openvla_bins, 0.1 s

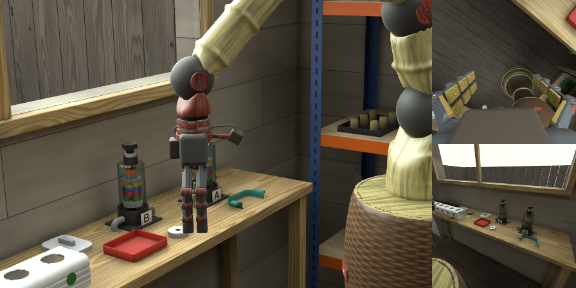R -37 147 1366, 2 97 25, 1 -25 97, 132. Base. Camera 695, -2 -97 -25

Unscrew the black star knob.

128 124 139 128 131 129 178 128 128 128
